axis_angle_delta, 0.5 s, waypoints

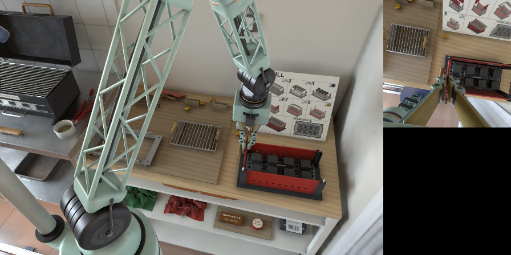R 557 -261 194, 7 1 -100, 20 -98 0, 4. Base. Camera -176 -402 1054, 61 32 -72, 41 -91 -5

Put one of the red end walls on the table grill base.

position: 0.5 0.1 -0.7; rotation: -0.10 1.00 0.00 2.6; gripper: 0.0
base: 0.0 0.0 0.0
